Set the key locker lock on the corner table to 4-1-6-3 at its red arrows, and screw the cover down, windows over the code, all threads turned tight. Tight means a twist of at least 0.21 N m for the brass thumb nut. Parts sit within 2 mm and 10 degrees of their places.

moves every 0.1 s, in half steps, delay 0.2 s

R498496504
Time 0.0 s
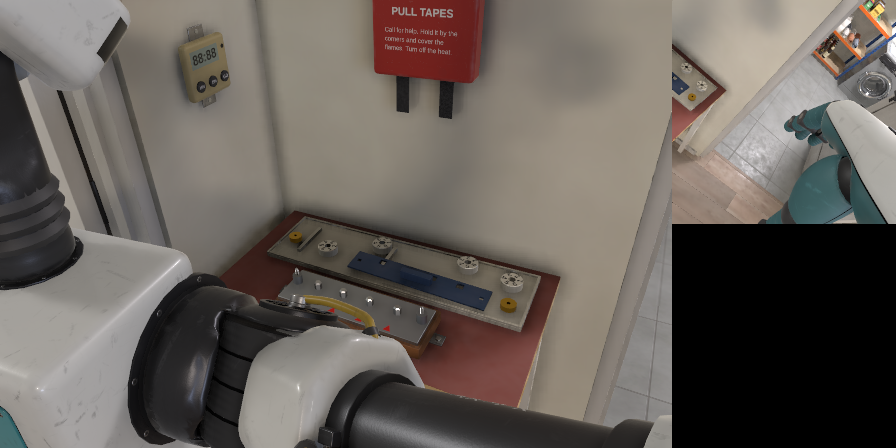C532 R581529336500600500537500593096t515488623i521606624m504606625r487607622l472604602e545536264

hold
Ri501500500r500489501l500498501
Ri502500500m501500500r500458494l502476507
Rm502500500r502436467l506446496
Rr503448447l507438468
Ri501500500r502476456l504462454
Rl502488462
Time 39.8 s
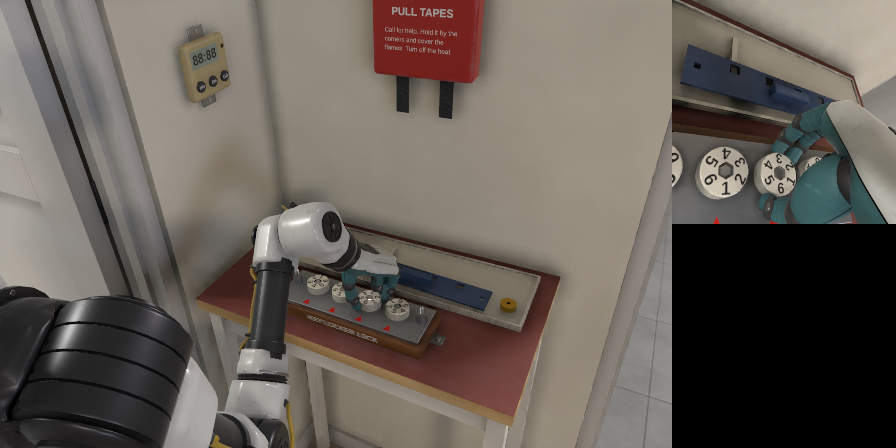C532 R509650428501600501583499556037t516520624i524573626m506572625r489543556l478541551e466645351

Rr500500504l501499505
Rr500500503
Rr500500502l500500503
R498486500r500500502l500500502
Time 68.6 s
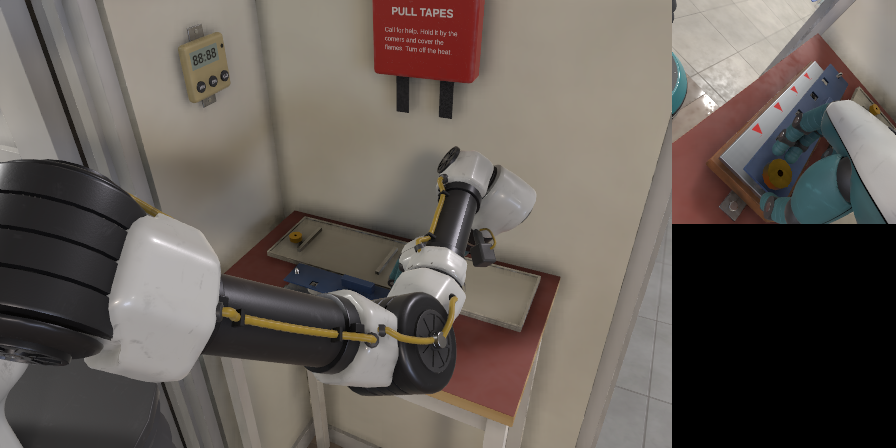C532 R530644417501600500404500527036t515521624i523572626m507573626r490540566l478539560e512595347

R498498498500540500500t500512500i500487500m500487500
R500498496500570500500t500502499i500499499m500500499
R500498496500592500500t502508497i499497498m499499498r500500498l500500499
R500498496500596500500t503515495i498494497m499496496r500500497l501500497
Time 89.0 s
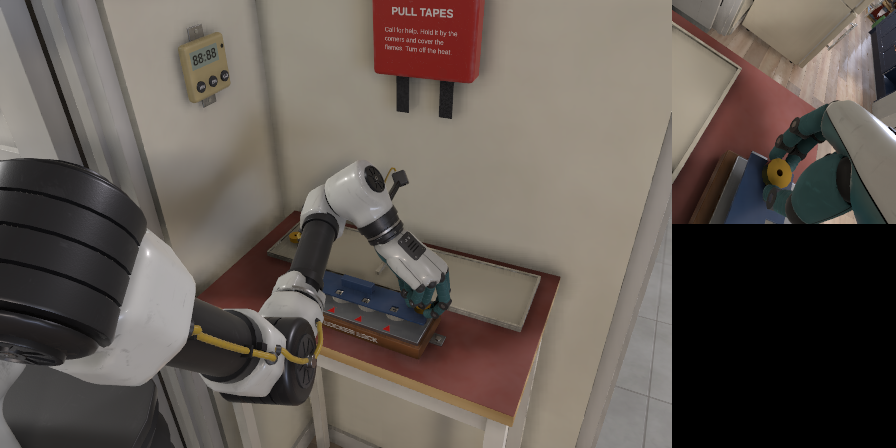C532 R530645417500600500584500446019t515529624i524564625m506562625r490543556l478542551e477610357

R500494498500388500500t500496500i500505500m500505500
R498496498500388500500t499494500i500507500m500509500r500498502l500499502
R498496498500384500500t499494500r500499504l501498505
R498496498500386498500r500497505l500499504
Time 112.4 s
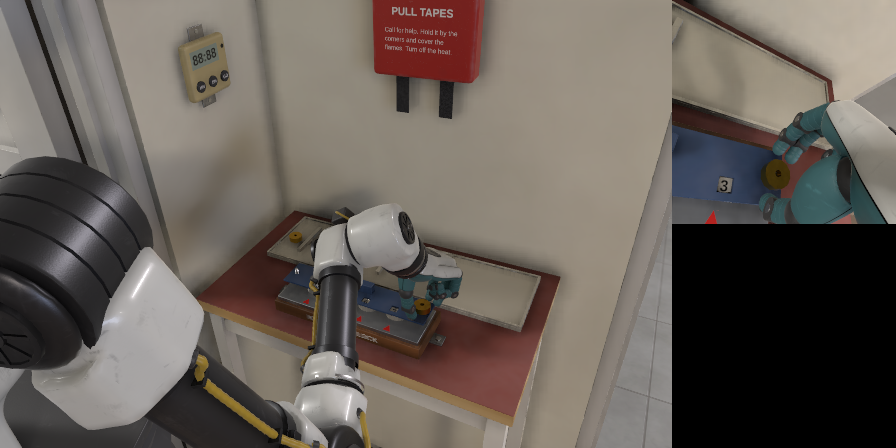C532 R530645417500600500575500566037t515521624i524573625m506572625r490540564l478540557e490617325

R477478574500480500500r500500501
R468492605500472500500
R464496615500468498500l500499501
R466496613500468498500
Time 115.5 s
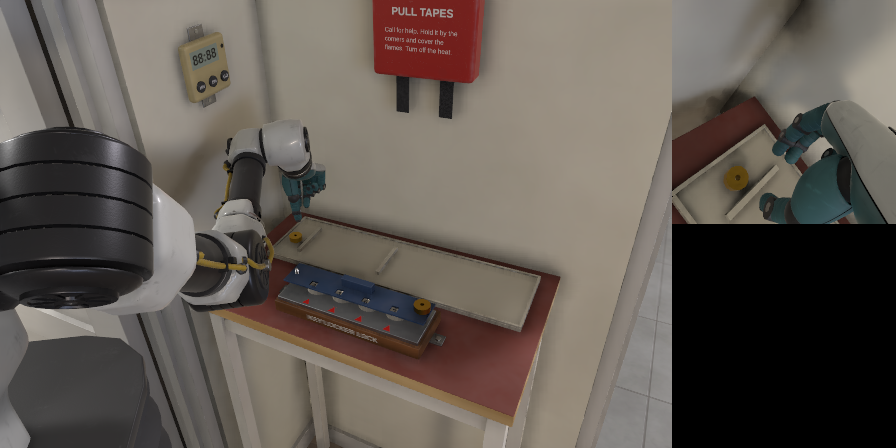C532 R475640489500600500510500599036t515521624i523572626m506572625r490540566l478539560e462599386

R498518496 B500500500
R496540494
R496552494
R498550494500498500500
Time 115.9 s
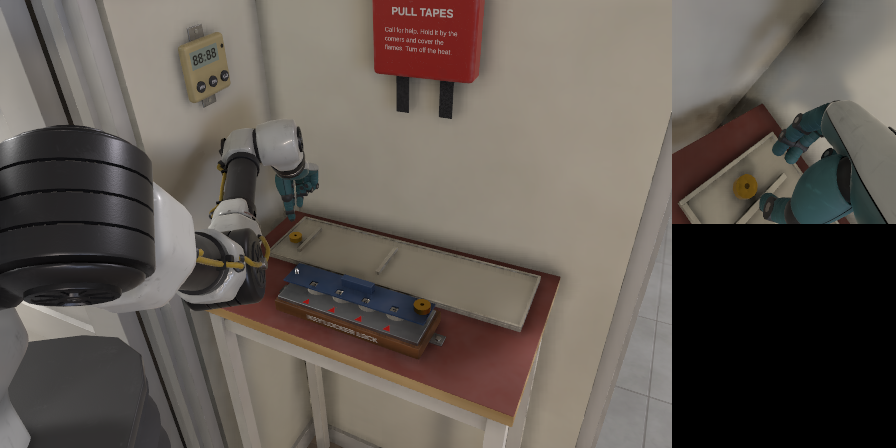C532 R473641489500600500509500600036t515521624i523572626m506572625r490540566l478539560e461599386

R498542496
R498532496
R498520498
R498512498
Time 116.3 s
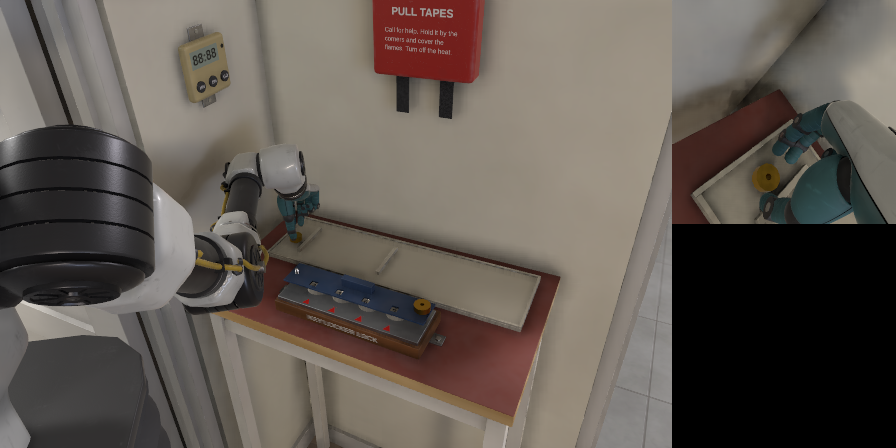C532 R473652489500600499508501600036t515521624i523572626m506572625r490540566l478539560e461600386

R498504498
hold
hold
hold
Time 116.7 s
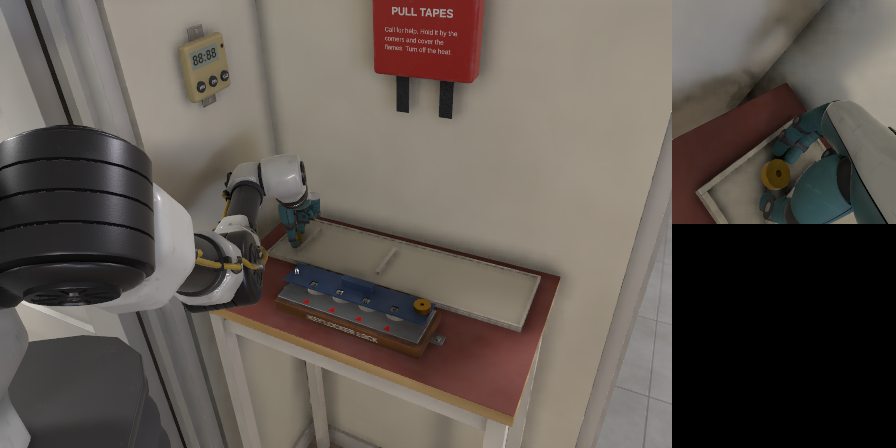C532 R473656489500600500508500600036t515521624i523572626m506572625r490540566l478539560e460599386

hold
Rt500506500i500493500m500494500
Rt500512500i500487500m500488500
Rt500512500i500487500m500488500
Rt500511500i500493500
Rt500504499i499496499m500499499
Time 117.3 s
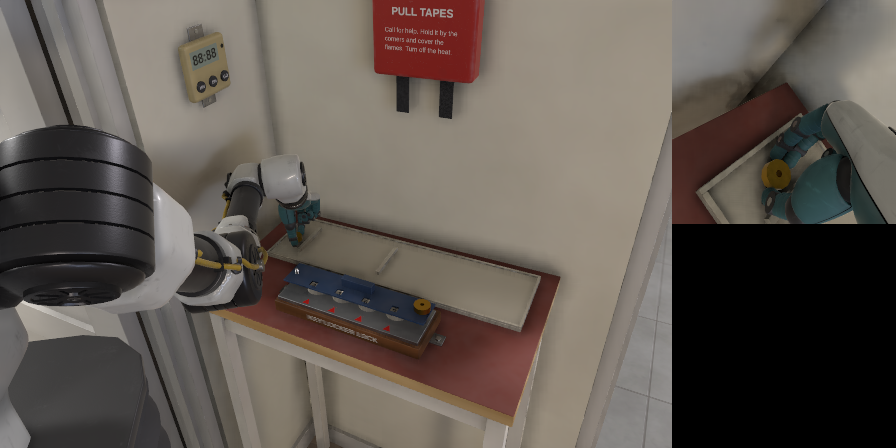C532 R473656489500600500508500600022t515527625i524565626m507565626r490540566l478539560e460599386

Rt501511496i499494497m500496497r500500498l501501498
Rt502517494i498490496m499493496r500500497
R498498498t502519493l501500497
R498494498t502519494i498489497m499492497r500500497l501500497
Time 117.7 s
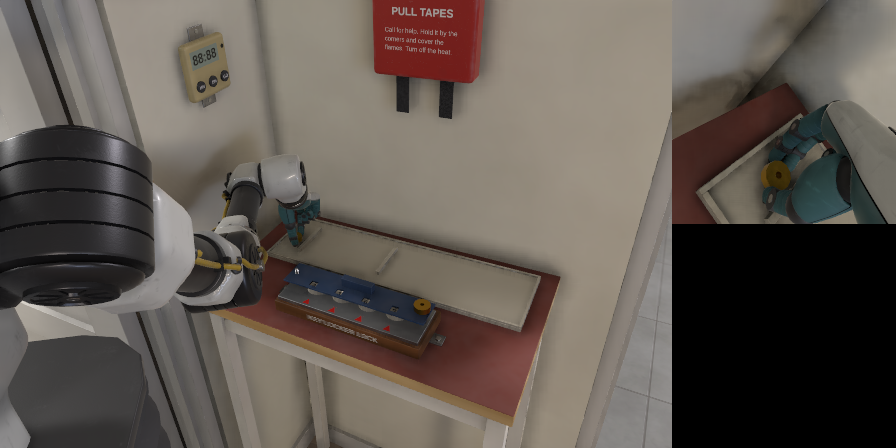C532 R473656489500600500508500600020t515528625i524563626m507563625r490540565l479539559e460599386

R498474498r500500497
R500450494r500500497l500500498
R501422482500492500500i498488496r500500497l500500498
R501410464500480500500
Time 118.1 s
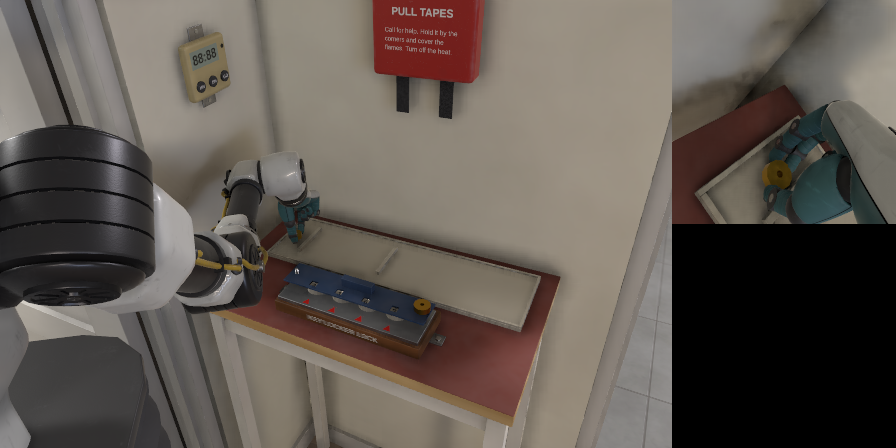C532 R473653489500600500508500600019t515529624i524563626m506563625r490540561l479539556e460600386

R505426433500460500500r500501497l500501498
R509458403500444500500
R512482385500432500500
R509492379500428500500r500501499l500501498
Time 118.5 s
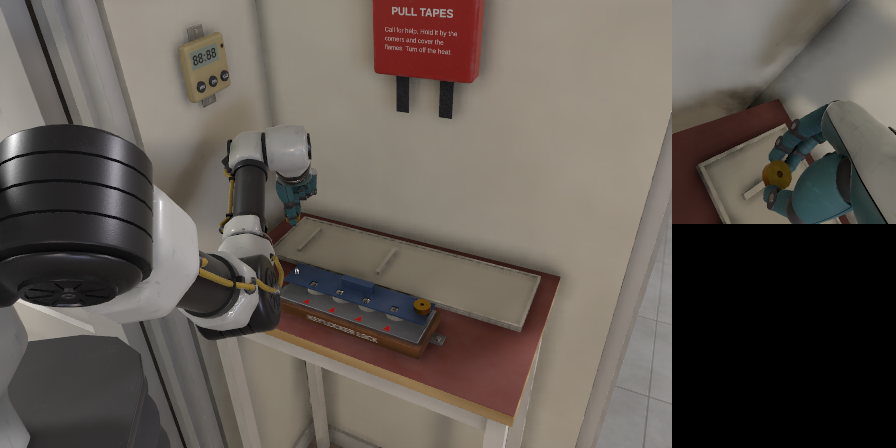C532 R474638479500600500488500599019t515529624i524563626m506563625r490540558l479540553e466605379

R508498383498430500500
R506502395498436500500
R505512425498454502500r499501499l500501499
R503520458498474502500
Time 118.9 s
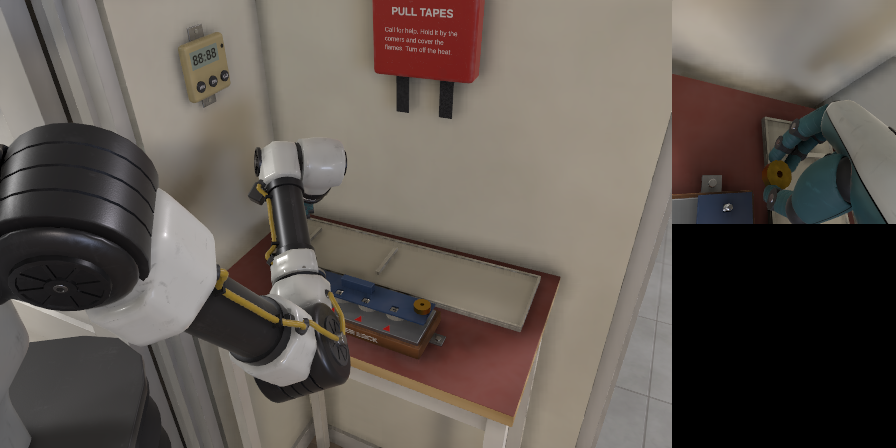C532 R476637455501600501442500582019t515529624i524563626m506563625r490541557l478541551e486611361

R501516482
R500506494
hold
hold
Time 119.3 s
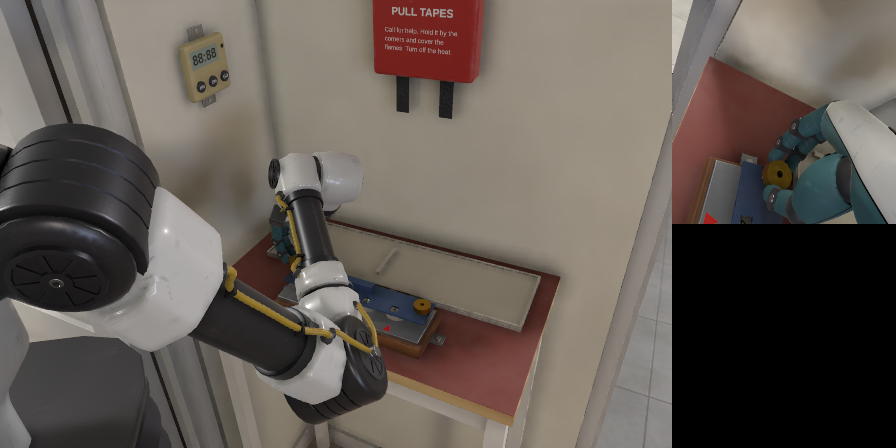C532 R477641447500600501429500571019t515529624i524563626m506563625r490542556l478542551e495610354

hold
R496498500
R496502502
R496504502
R496504500
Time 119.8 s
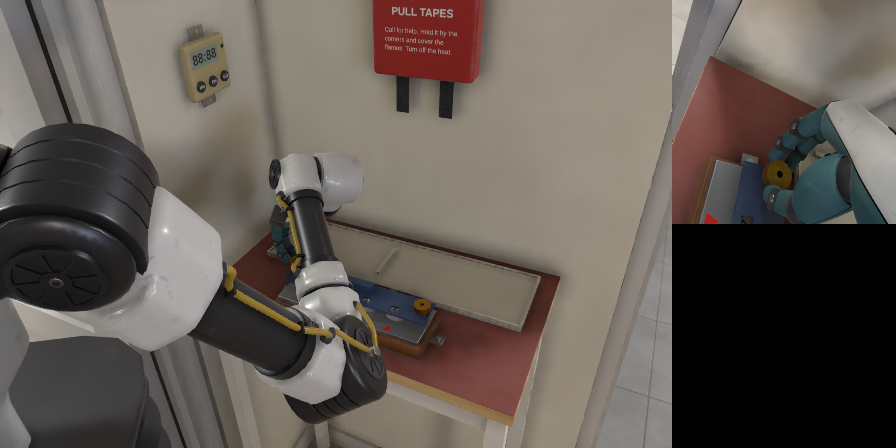C532 R477641447500600500429500571019t515529624i524563626m506563625r490542556l478542551e495610354

R498504498
R498506498
R498506498
R498504498
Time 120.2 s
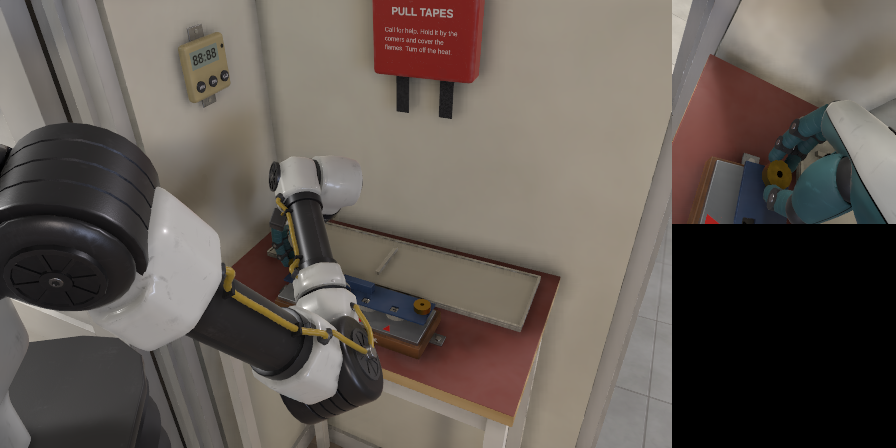C532 R477643447500600500429500571019t515529624i524563626m506563625r490542556l478542551e494610354

R498502498
hold
hold
R500498498500514500500
R502498498500536500500
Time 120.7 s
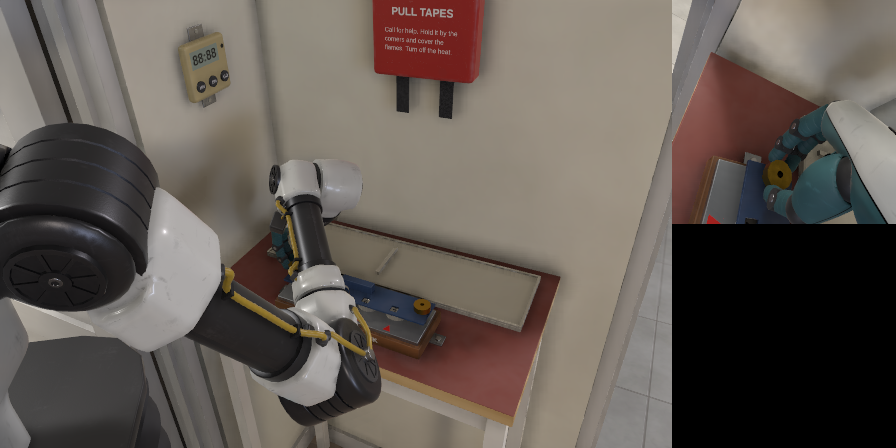C532 R477644447500600501429500571019t515529624i524563626m506562625r490542556l478542551e494611354

R502498496498566500500
R500498496498590500500
R500498498500602498500
R500498498500606498500
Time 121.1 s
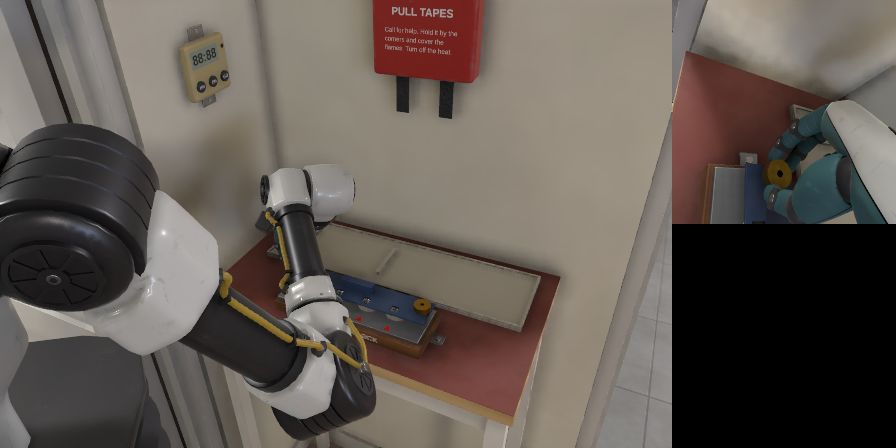C532 R477644447499600500450500586018t514529624i524563626m506563625r490542556l478542551e491613350

R500498498500610498500
R500498498500610498500t503517495i497487496r500501500
R500498498498612498500
R500498498498610498500
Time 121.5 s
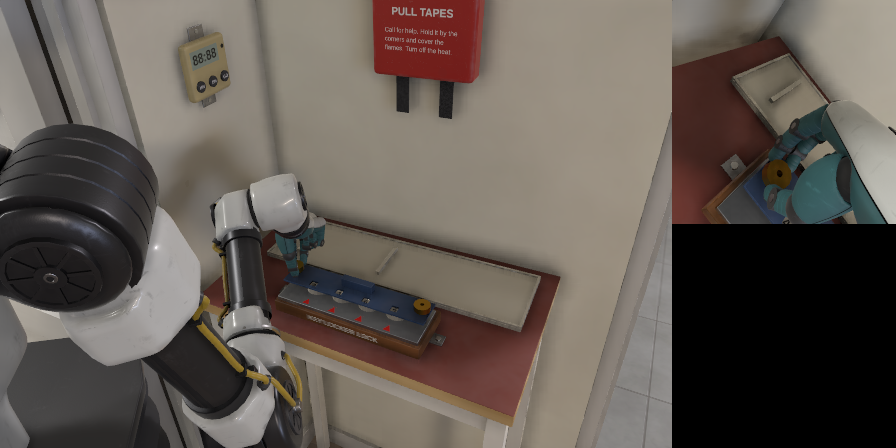C532 R477644447499600500524500597018t515529624i524563626m506562625r490542556l478542551e470621347

R500498498498612498500
R500498498500612498500
R500498498500612498500m501494498
R498498498500606500500
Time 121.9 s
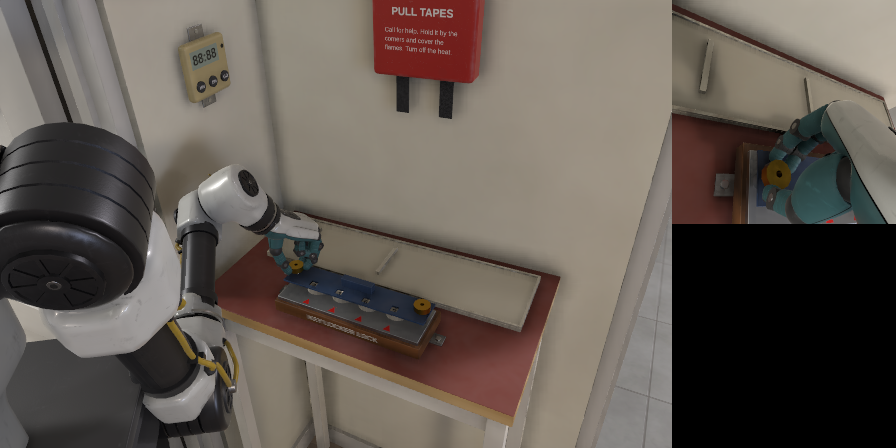C532 R477644447499600500587501549019t516529624i523563626m506562625r490543556l478542551e452618357

R500496498500574500500
R500496498498532500500
hold
hold
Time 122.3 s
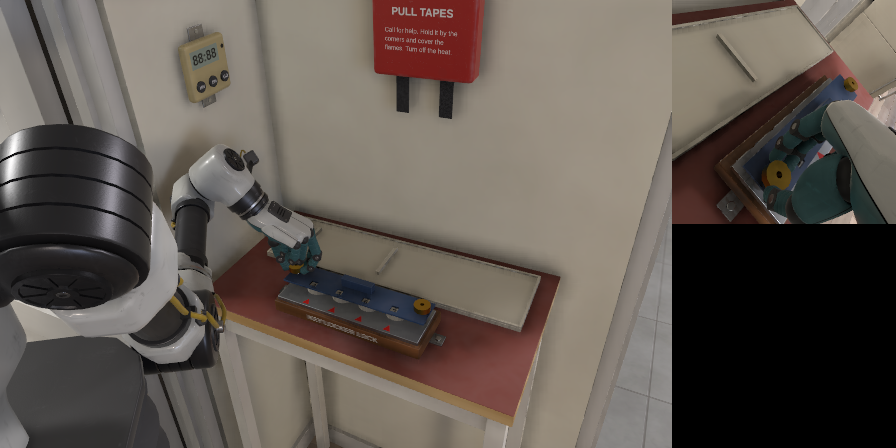C532 R477644447500600501598500480019t514528624i523563626m507562625r490543556l478542550e448610372

R500498498502482500500t503516496i499490497m499495498
R498498498502464500500t501507499i499496499m500498499
R498498498500436500500t500499500i500501500m500501500
R498498500500410500500t499497500i499503500m501503500
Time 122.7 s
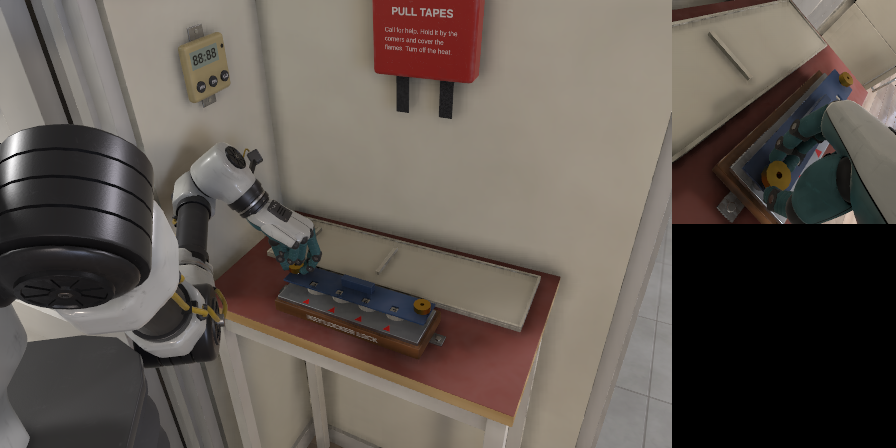C532 R477644447500600500598500481019t514528624i523562626m507562625r490543556l478542550e448610372

R498498498500398500500t499495500i500504500m501505500
R498498498502396500500t500492499i500510499m500511500r500498503l500498503
R498496498502396500500t500495499i500508499r500497504l500499503
R498494498502398500500t501498500i500505500m499505500r500498506l501498506
